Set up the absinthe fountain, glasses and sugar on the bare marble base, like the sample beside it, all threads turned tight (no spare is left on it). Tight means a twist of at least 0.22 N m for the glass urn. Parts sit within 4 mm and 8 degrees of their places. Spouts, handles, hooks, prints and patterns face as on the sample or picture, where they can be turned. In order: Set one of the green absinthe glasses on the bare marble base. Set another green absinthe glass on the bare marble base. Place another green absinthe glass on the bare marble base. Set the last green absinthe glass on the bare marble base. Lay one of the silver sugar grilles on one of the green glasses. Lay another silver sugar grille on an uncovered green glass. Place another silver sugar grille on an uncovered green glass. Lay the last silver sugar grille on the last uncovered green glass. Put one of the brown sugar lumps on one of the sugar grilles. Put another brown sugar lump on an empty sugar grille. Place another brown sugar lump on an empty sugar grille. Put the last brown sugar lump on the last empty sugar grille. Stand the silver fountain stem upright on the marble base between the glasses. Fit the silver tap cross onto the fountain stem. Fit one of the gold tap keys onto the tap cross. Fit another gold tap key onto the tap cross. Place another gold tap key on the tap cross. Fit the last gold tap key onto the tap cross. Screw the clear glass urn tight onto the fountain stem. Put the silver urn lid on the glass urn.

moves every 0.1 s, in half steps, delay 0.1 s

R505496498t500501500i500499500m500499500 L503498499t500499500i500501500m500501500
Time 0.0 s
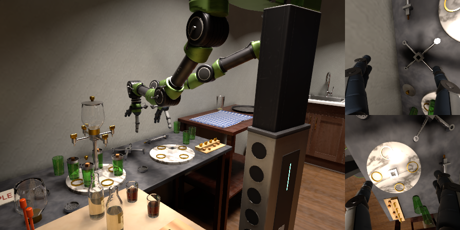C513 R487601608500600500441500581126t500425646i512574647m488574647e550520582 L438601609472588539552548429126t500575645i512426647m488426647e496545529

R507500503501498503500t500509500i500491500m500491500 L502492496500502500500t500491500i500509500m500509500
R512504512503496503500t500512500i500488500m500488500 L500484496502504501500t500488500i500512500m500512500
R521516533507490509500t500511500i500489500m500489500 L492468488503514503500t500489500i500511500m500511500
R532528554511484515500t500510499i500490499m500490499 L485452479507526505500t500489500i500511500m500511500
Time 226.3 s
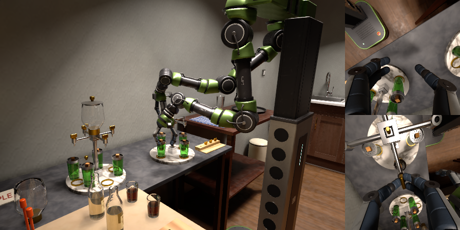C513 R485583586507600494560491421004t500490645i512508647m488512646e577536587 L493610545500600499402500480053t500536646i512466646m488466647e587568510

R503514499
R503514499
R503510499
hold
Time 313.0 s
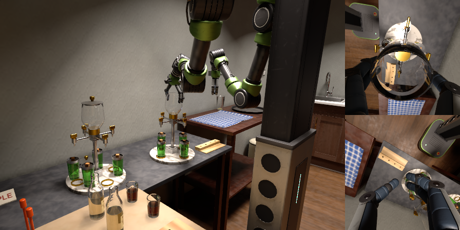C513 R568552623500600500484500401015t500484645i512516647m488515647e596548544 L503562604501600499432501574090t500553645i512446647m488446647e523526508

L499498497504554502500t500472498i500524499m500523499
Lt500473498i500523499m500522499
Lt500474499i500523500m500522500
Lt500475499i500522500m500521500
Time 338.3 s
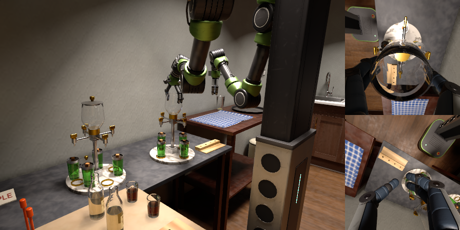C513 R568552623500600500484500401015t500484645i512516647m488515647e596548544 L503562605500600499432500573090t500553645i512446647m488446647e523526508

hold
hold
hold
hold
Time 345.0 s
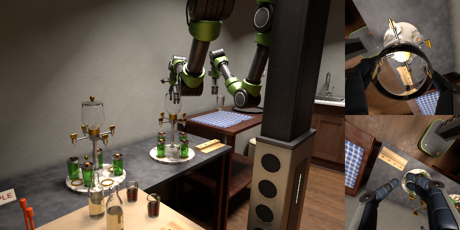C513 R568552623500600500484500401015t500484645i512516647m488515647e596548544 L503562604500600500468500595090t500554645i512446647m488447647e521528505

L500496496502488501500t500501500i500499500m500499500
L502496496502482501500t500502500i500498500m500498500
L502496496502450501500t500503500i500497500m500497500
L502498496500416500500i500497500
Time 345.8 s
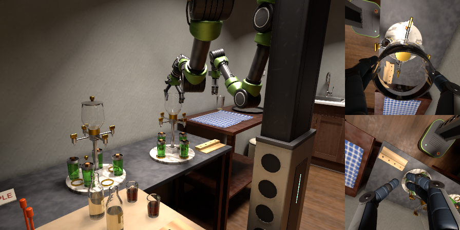C513 R568552623500600500484500401015t500484645i512516647m488515647e596548544 L503562604501600499421501562099t500559645i512442647m488443647e524524509

L501496498501366503500
L499496497501368503500
L499496497499372502500
L499496497499378502500
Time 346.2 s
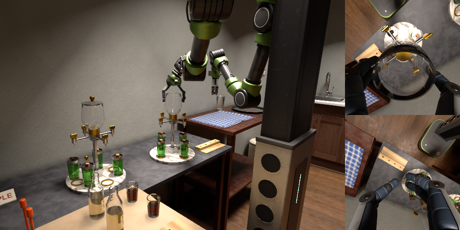C513 R568552623500600500484500401015t500484645i512516647m488515647e596548544 L503562605500600500401500485100t500559645i512443647m488443647e525513519

L498494495499408502500
L499494493499444502500
hold
Lt500500501
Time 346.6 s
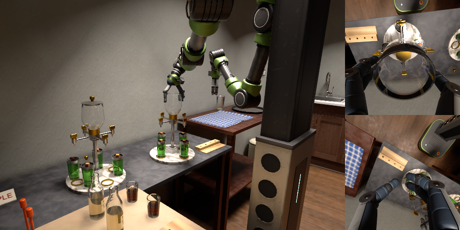C513 R568552623500600500484500401015t500484645i512516647m488515647e596548544 L503562605499600500419499442100t500560645i512443647m488443647e524496529

hold
hold
L500498494500520500500t500495500i500505500m500505500
L500498496500542500500
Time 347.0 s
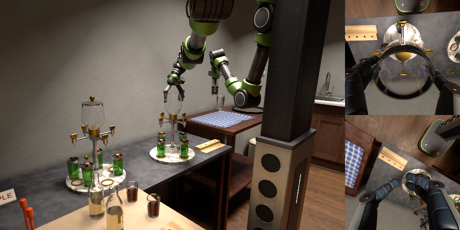C513 R568552623500600500484500401015t500484645i512516647m488515647e596548544 L503562605499600500421499439100t500560646i512443647m488443647e524494530

L500500494500560500500t500501500i500505500m500505500
L500498494500566500500t500494501i500505501m500505501
L500498494500568500500t500478501i500515501m500515501
L500498494500568500500t500463497i500525499m500525499
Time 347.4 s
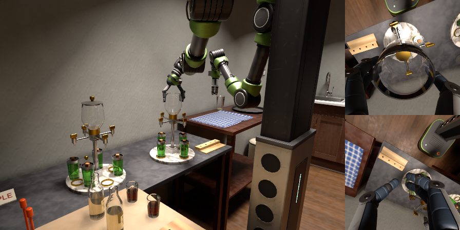C513 R568552623500600500484500401015t500484645i512516647m488515647e596548544 L503562605500600499406500466093t500558646i512447647m488448647e525504525

L500498496500570500500t500461495i500529498m500528498
L500498496500570500500t500461495i500531497m500530497
L500498496500570500500t500463495
L500498496500566500500t500465496i500530498m500529498
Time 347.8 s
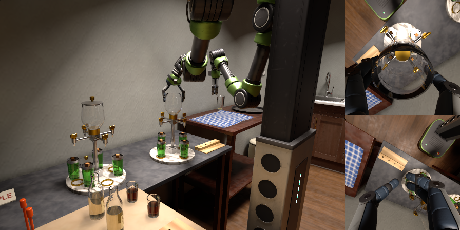C513 R568552623500600500484500401015t500484645i512516647m488515647e596548544 L503562605500600499400500504090t500554645i512447647m488448647e526513519

L500498496500486500500i500529498m500528498
hold
hold
hold
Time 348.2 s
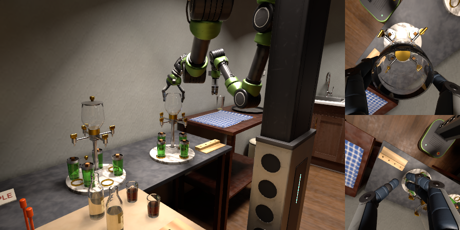C513 R568552623500600500484500401015t500484645i512516647m488515647e596548544 L503562604500600499400500509090t500555645i512447647m488448647e525515517

hold
Lt500467497i500527498m500526498
L502498496500502500500t500464496i500530498m500529498
L502498496500512500500t500462495i500531497m500530497
L502498496500520500500m500531497
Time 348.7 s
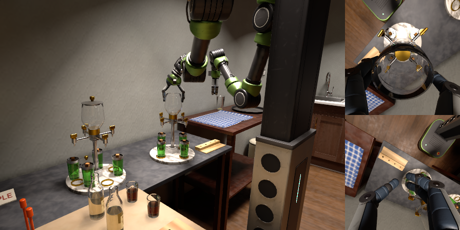C513 R568552623500600500484500401015t500484645i512516647m488515647e596548544 L503562605500600499400500503090t500555645i512447647m488448647e525514518

L502498496502528501500i500532497
L500498496502528501500
L500498496500522500500
hold
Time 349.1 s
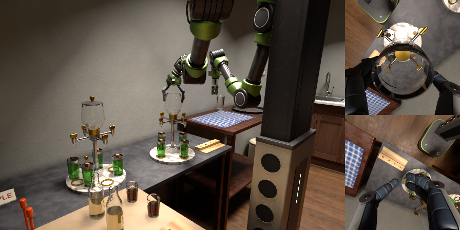C513 R568552623500600500484500401015t500484645i512516647m488515647e596548544 L503562605500600499401500514090t500554645i512447647m488448647e526517516

L500498496500506500500
hold
hold
hold
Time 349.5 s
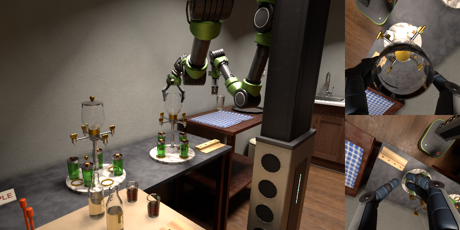C513 R568552623500600500484500401015t500484645i512516647m488515647e596548544 L503562605500600499402500520090t500554645i512447647m488448647e525518516

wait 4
L502500496500500500500
L502500496500498500500
L502500496500496500500
L500498496500496500500
L500498496500496500500
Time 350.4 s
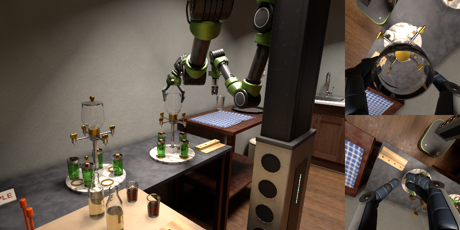C513 R568552623500600500484500401015t500484645i512516647m488515647e596548544 L503562605500600499402500519090t500554645i512447647m488448647e525517516

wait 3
Lt500480500i500516500m500516500
L502496496t500501500i500500501m500500501
L502494496t500501500i500499500m500499500
Lt500502500i500497500m500497500
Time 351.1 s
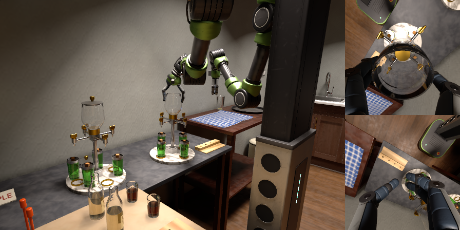C513 R568552623500600500484500401015t500484645i512516647m488515647e596548544 L503562605500600499402500517093t500556645i512446647m488446647e525517516

L500490496t500503500i500497500m500497500
L500484496t500506500i500494500m500493500
L500474496
L499464497t500503500
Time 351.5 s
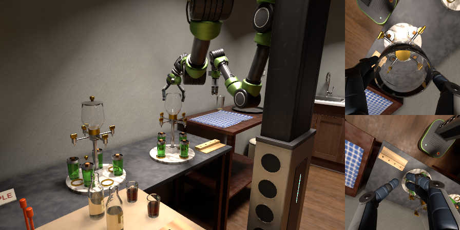C513 R568552623500600500484500401015t500484645i512516647m488515647e596548544 L503560604500600499402500517102t500561645i512441647m488441647e525517516

L499454497
L500448496
L502448496
L502450496
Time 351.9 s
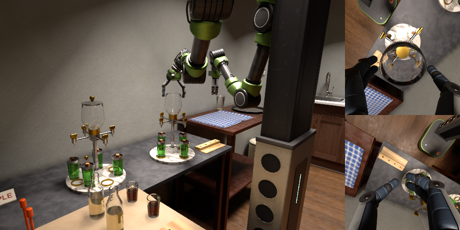C513 R568552623500600500484500401015t500484645i512516647m488515647e596548544 L503553605500600499402500517106t500563645i512439647m488439647e525516517

L502460496t500499500
L500472496
L500484496
hold
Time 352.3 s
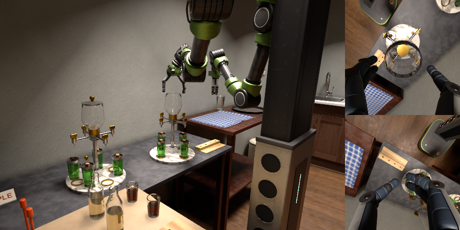C513 R568552623500600500484500401015t500484645i512516647m488515647e596548544 L503548604500600499402500517105t500562645i512439647m488439647e525514518

hold
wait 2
L499492493t500491500i500507499m500507499
L497484486502498501500t500487500i500511499m500511499
L489474469502496501500t500487501i500511500m500511500
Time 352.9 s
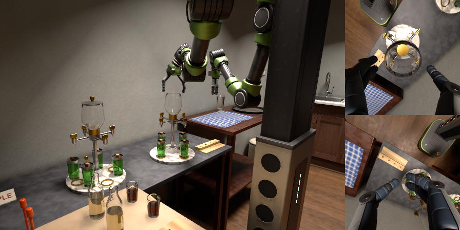C513 R568552623500600500484500401015t500484645i512516647m488515647e596548544 L503547604500600499402500517102t500560645i512441647m488441647e525514518

L480472448500492500500t500487500i500513500m500512500
L468482422500488500500t500488500i500513500m500513500
L459498401500486500500t500489500i500512500m500512500
L454522386500484500500t500490500i500512500m500512500
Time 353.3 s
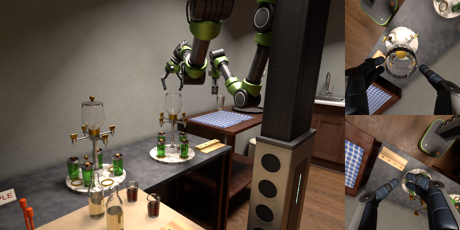C513 R568552623500600500484500401015t500484645i512516647m488515647e596548544 L500543598500600500401500514070t500543645i512457646m488456647e524518515

L453540383500482500500t500495500i500505500m500505500
L453556383500482500500t500496500i500505500m500505500
L454564386500482500500t500496500
L455572388500484500500t500487497i500510498m500510498
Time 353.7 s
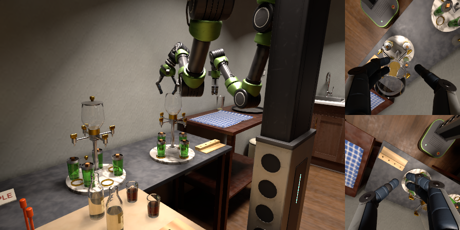C513 R568552623500600500484500401015t500484645i512516647m488515647e596548544 L493548581500600500400500505052t500534646i512466647m488465647e521530503

L457576389500484500500t500496499i500503499m500503499
L458580392497484501500t500503500i500499500m500500501
L458584394499484502500m500497501
L459588396499484502500t500504501
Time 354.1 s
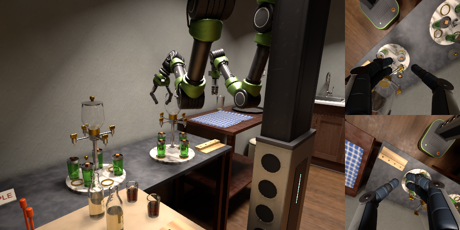C513 R568552623500600500484500401015t500484645i512516647m488515647e596548544 L486560564500600500400500496041t500528644i512471646m488470646e520540487

L459592401500486500500
L463594407500486500500
L466596415500488500500
L472590426500490500500
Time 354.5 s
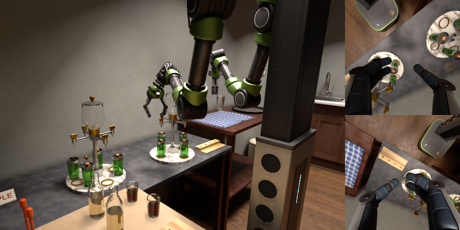C513 R568552623500600500484500401015t500484645i512516647m488515647e596548544 L480573550500600500401500488047t500532645i512469646m488469647e521547472

L477582441500492500500
L486564460500494500500
L491544475
L496524488
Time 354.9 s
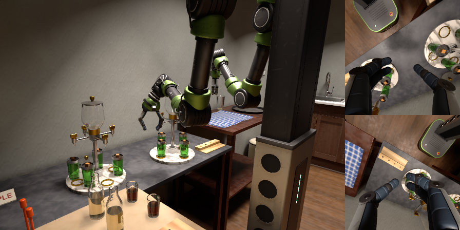C513 R568552623500600500484500401015t500484645i512516647m488515647e596548544 L475587539500600500402500483047t500533645i512469646m488469647e523549462

hold
hold
L502500496
hold
